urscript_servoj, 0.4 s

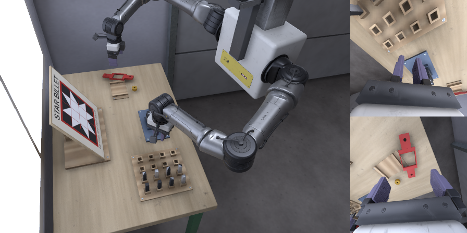R joints 113 72 -125 105 93 -75 67, 465 -453 139, 0 0 -100, -60 -80 0, 94. L joints 82 26 -92 102 82 -86 111, 493 62 108, 0 -1 -100, 57 -82 1, 23. Torso joints 338. Camera 862 683 1034, -38 -55 -75, -86 51 7
servoj([1.9694, 1.2568, -2.1883, 1.8245, 1.6291, -1.3109, 1.1670]) # right
rq_move(0) # right
servoj([1.4326, 0.4588, -1.6027, 1.7865, 1.4277, -1.5001, 1.9392]) # left
rq_move(192) # left
set_torso([0.338])

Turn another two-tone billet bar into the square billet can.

servoj([1.9707, 1.2565, -2.1879, 1.8250, 1.6293, -1.3132, 1.1675]) # right
servoj([1.4147, 0.6976, -1.5761, 1.7797, 1.4364, -1.4911, 2.3042]) # left
